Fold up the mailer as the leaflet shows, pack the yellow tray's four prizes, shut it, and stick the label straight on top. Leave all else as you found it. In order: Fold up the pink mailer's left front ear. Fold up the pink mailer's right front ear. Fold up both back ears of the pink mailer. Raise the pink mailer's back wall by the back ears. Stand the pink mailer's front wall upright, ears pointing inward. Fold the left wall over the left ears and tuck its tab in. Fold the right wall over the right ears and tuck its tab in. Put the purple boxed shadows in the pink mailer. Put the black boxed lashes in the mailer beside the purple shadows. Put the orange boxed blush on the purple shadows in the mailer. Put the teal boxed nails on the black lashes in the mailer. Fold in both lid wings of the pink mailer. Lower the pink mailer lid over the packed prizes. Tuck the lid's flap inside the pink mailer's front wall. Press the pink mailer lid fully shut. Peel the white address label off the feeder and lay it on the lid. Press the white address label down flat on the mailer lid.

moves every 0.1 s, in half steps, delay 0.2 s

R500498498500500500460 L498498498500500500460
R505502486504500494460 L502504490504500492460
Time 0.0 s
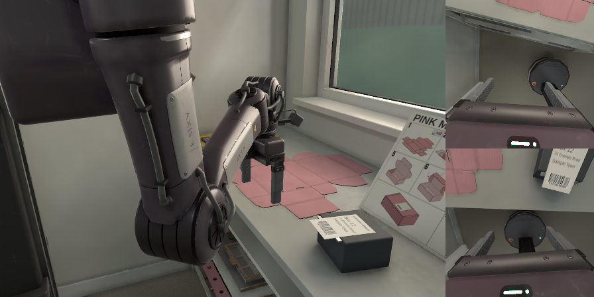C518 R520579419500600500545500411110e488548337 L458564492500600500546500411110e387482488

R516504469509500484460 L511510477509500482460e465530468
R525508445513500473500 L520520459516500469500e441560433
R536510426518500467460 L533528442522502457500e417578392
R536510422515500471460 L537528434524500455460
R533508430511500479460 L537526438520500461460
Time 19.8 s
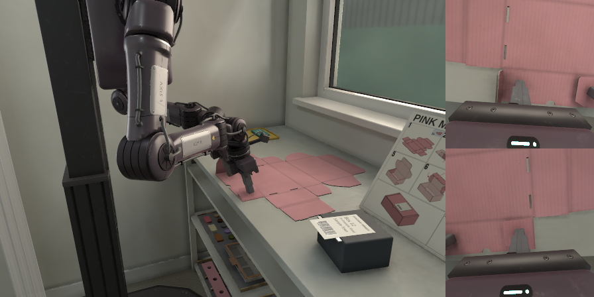C518 R520612484524596510538500407000e463550401 L505614521524597510538500408000e412550554

R504450498 L500446504
R520424493 L507422518
R537420488 L516416535
R561434487 L531430554
R581456488 L545452568
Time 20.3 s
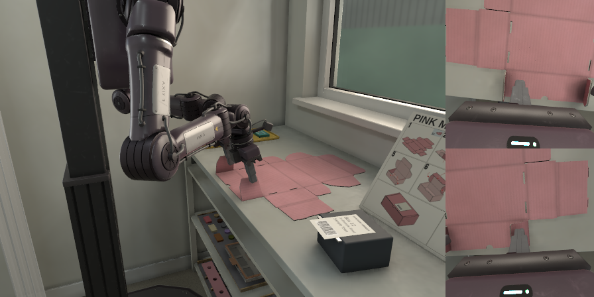C518 R524601483524597510538500407000e465550400 L507601524524597510538500407000e412549555

R593482486 L552480577
R595502487 L558500579
R595516489 L560514579
R593522488 L558522577
R593524488 L558526575
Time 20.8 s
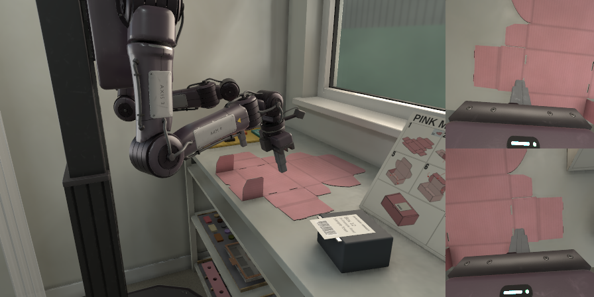C518 R547594480524597510538500407000e465554415 L520594543523597509538500407000e417553542

R591524488 L559526573
R581522490 L553522565
R568520491 L545518554
R554514493 L534514544
R540508494 L526510533
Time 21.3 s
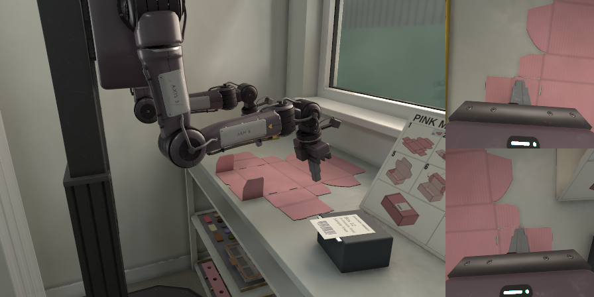C518 R571601477524597510538500407000e476554430 L536601563523597510538500407000e434554536

R522504495 L513504519
hold
L498498500
R498498498
R498502498 L498502500
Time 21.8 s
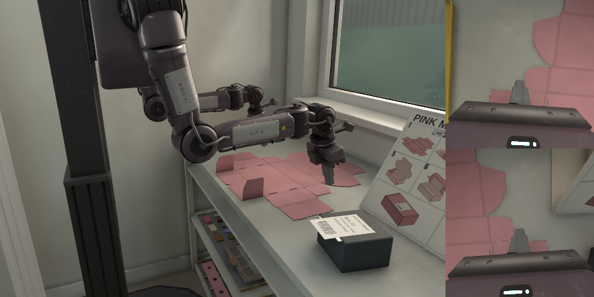C518 R579603477524597510538500407000e483553434 L541603569524597510538500407000e441553538

R498516502 L500516502
R496530504500502500500 L502530504500502500500
R496534502 L502534504
R496534500 L500534502
R496530500 L498530498
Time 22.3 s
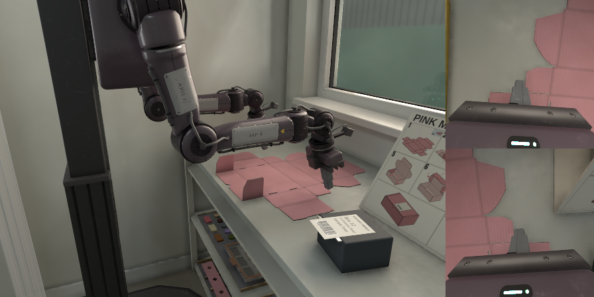C518 R579608477524597509537500407000e483553434 L542608569524597510537500407000e442553538

R498522502 L498522496
R498514502 L500512494
R498506504 L500506494
R494502510 L502502490
R491502516 L503500486
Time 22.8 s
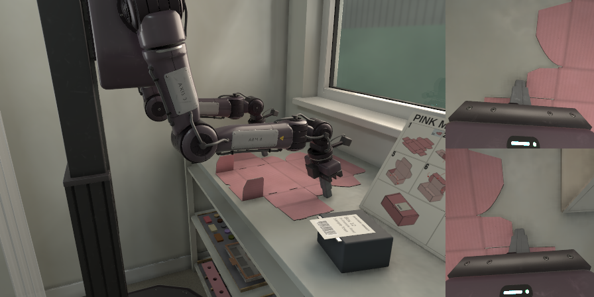C518 R578614477524597509537500407000e483553435 L542614569524597510537500407000e442553538

L502496490
L500492496
L502486494
L502482492
L502478490
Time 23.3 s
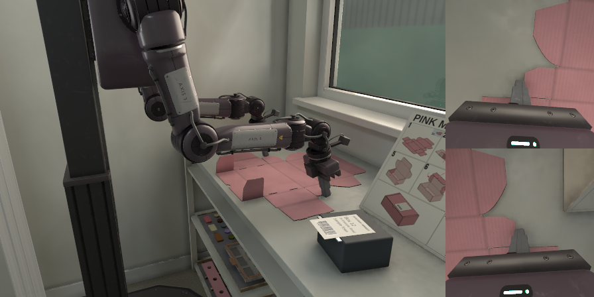C518 R578614479524597509537499407000e483552435 L543613567523597510537501407000e442553538

L503474486
L505466478
L510460468
L516462455
L521470443
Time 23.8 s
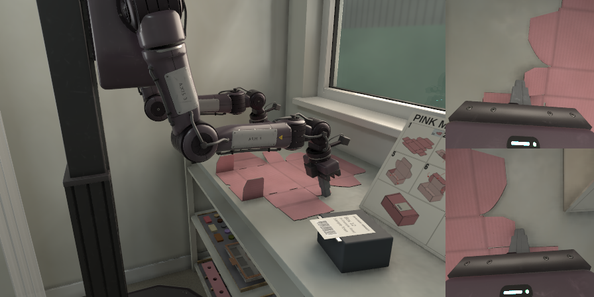C518 R578614479525597509537499407000e483552435 L544606565523597511538501407000e442553538

L525490431
L527508433
L521520441
L516532453
L512538465
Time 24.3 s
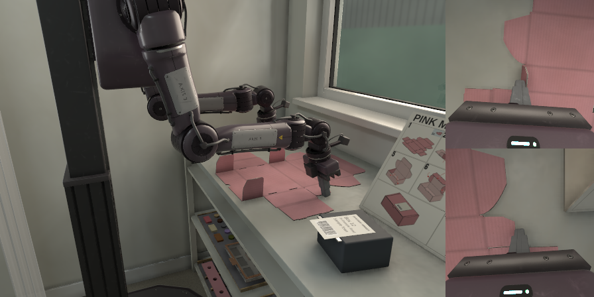C518 R578614479524597509537499407000e483553435 L550602550523597510537501407000e446552538

L507538476
L505534486
L500530494
L500520498
L498516500
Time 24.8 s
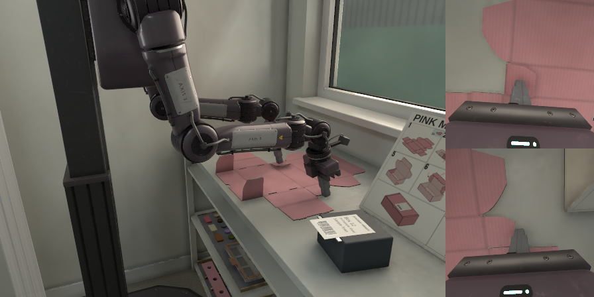C518 R578614479524597509537500407000e483552435 L553612542524597510537501407000e449552536

hold
hold
R498502500
R498504498
R498504500
R496502504
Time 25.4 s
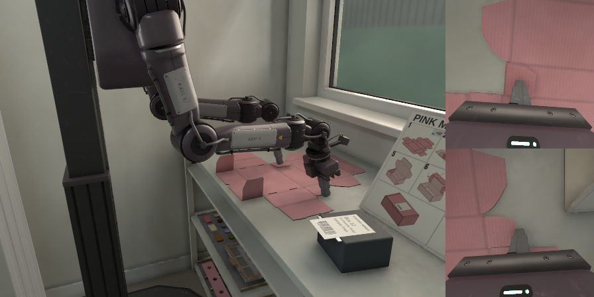C518 R578614479525596509537500407000e483552435 L553612542524597510537500407000e450551536

R496498506
R496494506
R496488506
R496482508
R494478510
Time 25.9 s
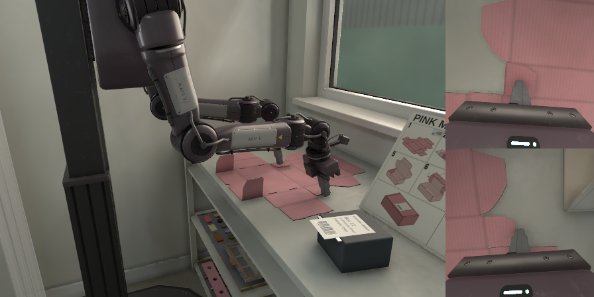C518 R578614479525596509537500407000e483552435 L553612542524597510537500407000e450552536

R493474514
R489466521
R486462531
R480464547
R475470559
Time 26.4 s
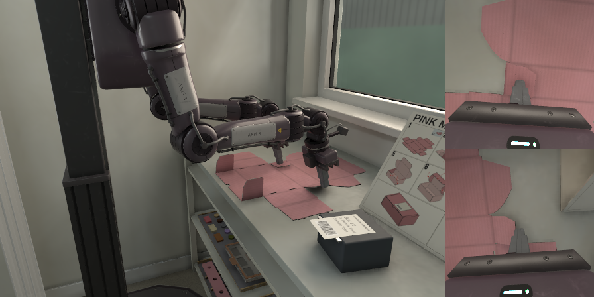C518 R577606481525596509536499407000e483552434 L553612542524597510537500407000e450551536

R471490571
R475510571
R477520559
R482532547
R484540535 L496514500
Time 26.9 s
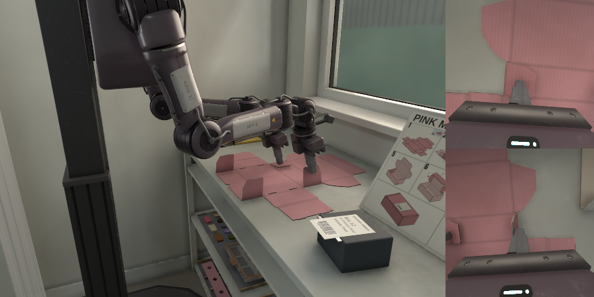C518 R571602497524597509537499407000e485552437 L553612542524597510537500407000e450552536

R489538525 L496512500
R493534514 L496510500
R498522506 L496504500
R500488500 L496480502
R500456496 L496452504
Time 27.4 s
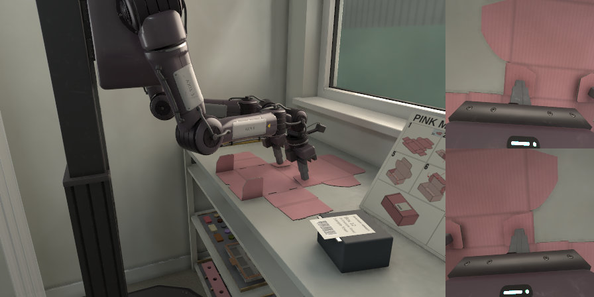C518 R568612504524597509537500407000e486551441 L553612542524597510537500407000e450552536

R506426492498502502500 L496426510
R511416486496502506500 L493416518502500502500
R517424481494500508500 L493422524502500506500
R519438479494500508500 L495436524502500508500
R519452481494502508500 L495450522
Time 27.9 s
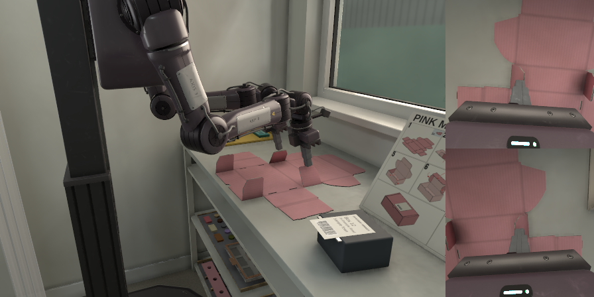C518 R570597502522597507536499407000e488550440 L552596545523597510537501407000e449552538

R517464485494502508500 L495460520500500504500
R508480490 L495478512500500504500
R500492498
hold
hold
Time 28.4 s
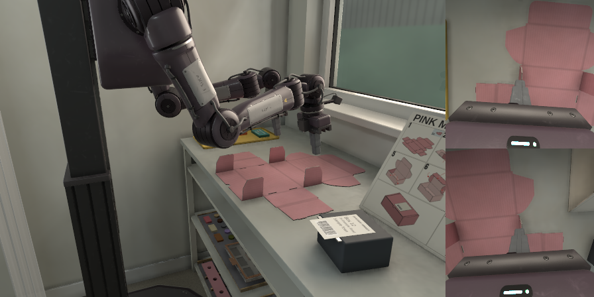C518 R574587499516599503536497407000e495548441 L551586550518598510537503407000e452550541

hold
hold
R498500498 L498500498
R496500498
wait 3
R498506498500500500540 L498506500500500500540
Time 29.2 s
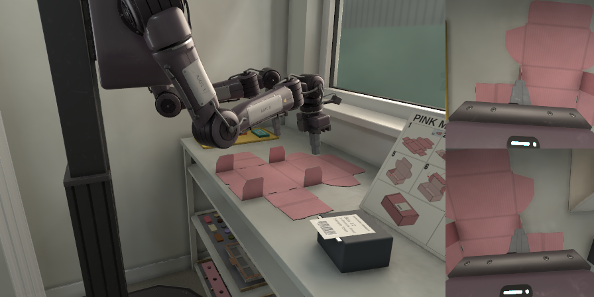C518 R574587499516599503536497407000e495548441 L551586550518598511537503407000e452550541

R500516498 L498518500
R500532498498498504500 L500534500500500504500
R500544500498498508500 L500546500498498508500
R500552498495500512500 L500550502496498510500
R498552496495500514500 L500552502495500512500
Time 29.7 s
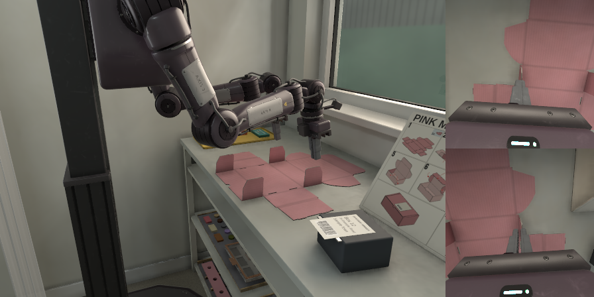C518 R574593498514599502537496407012e495548442 L551592550516598510537504407003e452550541

R496544498495500512500 L498546502495500512500
R496538498496500510500 L498538500495500512500
R498532498496500510500 L498532500496500510500
R498524498498500508500 L500524500496500508500
R498512498 L498514500
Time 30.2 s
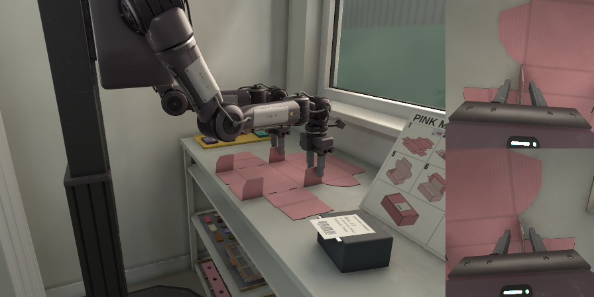C518 R574606498502600497537496407040e498545447 L552605550504600506537504407040e458548538

hold
R498498498500500500500
hold
hold
R498498500500500500460
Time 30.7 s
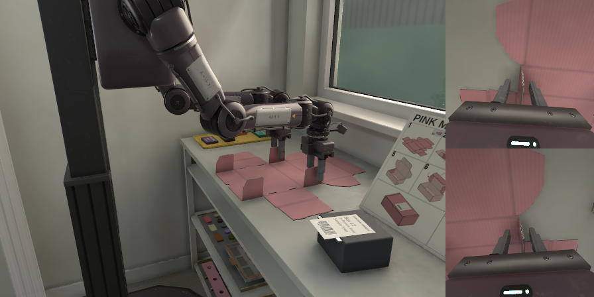C518 R574608498499600496537497407040e500543449 L552608551502600504537503407040e460547538

hold
hold
hold
hold
hold
hold
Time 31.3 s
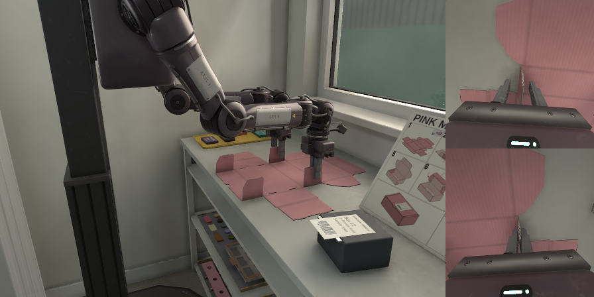C518 R574608498499600496537497407003e500543449 L552608551502600504537503407040e460547538

hold
hold
R498498498
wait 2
R494496496505500488504 L496494498
R492492496509500476500 L492490498
R488490493511500471500 L488488495
R488490493514500465500 L486488495
R488490495514500463500 L488488495500498500500
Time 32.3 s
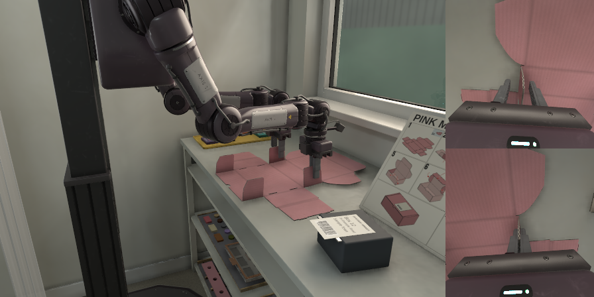C518 R573607498507600499537497407002e495547445 L551607551502600504537503407040e460548538

R486490495514500463500 L488490495
R486490495514498463500 L486490495
R486492495516498463500 L484492495500498500500
R484492495516500463500 L484492493
R484494493514500465500 L486492493
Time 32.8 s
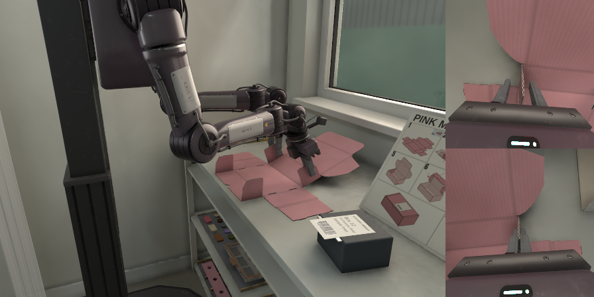C518 R570604496538592511535497407002e482553430 L548604549502600504538503407040e457549538

R490496496509500478500
hold
hold
hold
L498498500500500500460
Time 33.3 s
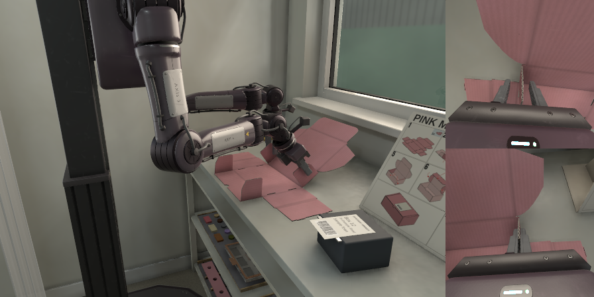C518 R568602495557580519535498406002e475554419 L546603548502600504539503408040e454550537

hold
hold
hold
hold
hold
hold
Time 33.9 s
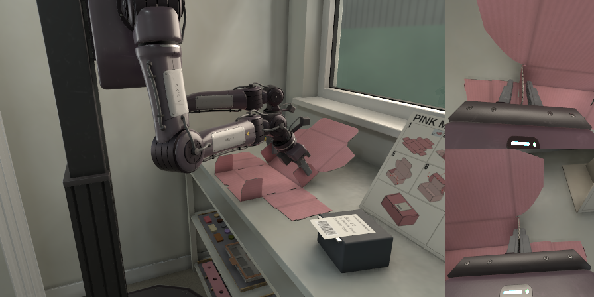C518 R568603495557580519535498406002e475554419 L546603548502600504539503408020e455550537

hold
hold
hold
R498500500500500496533
hold
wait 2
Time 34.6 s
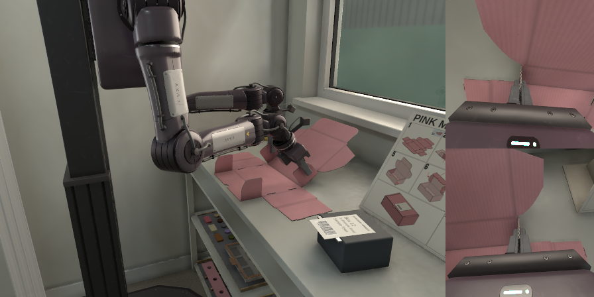C518 R568602495558579519535498406002e475554419 L546603548502600504538503408002e454550537

hold
L498498500500500498500
hold
hold
hold
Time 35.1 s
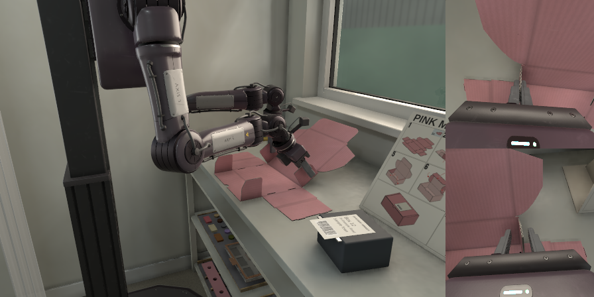C518 R568603496558579519535497406035e475554419 L546603548501600504539503408002e455550537

hold
R492490496
R478472491
R459458486500500502500
R439450477500500504500
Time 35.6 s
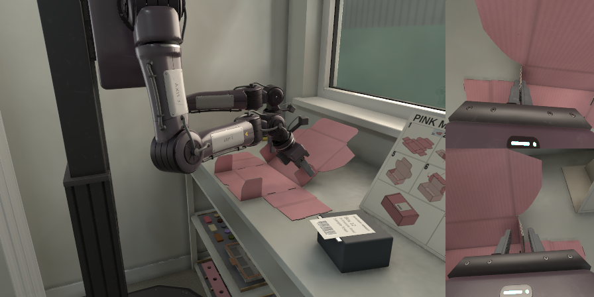C518 R567601495559579520535497406035e475554418 L546603548501600504539503408002e455550537

R421452470498498506500
R414466464498498510500
R410480462498498510500
R406490461498498510500
R406498463e503476442
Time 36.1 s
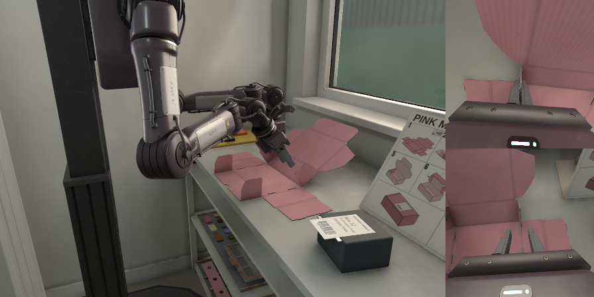C518 R548590487554582520536499407035e471552405 L546603548501600504539503408002e455550537

R406504465498500504500
R411510468496500502500
R423512470 L500500500
R435512475496500500500
R447510481e470502501
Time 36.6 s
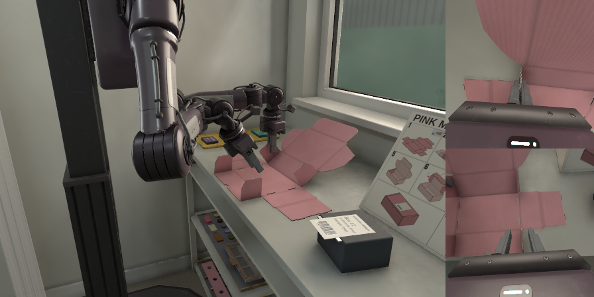C518 R523591478550585519537498407035e473545390 L546603548501600504539503408002e455550537

R463506488e462504504
R480502493e478502505
Re496502506
hold
hold
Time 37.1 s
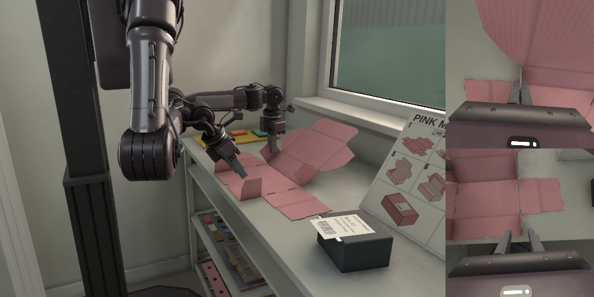C518 R513592474550585517537497407035e467544388 L546603548501600504539503408002e455550537

hold
hold
R498500502
hold
L498500500
hold
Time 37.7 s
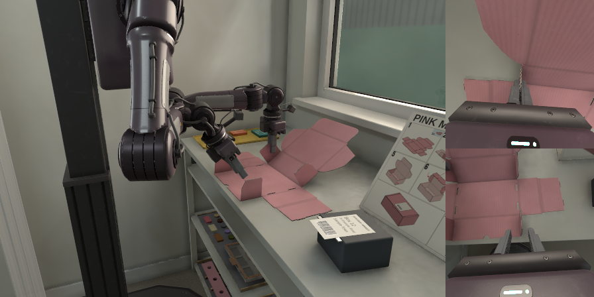C518 R513593474550585517537497407035e467545389 L546603548501600504539503408002e455550537

hold
R504514502
R510528504498502498500
R514532505
R514530507
R512526505
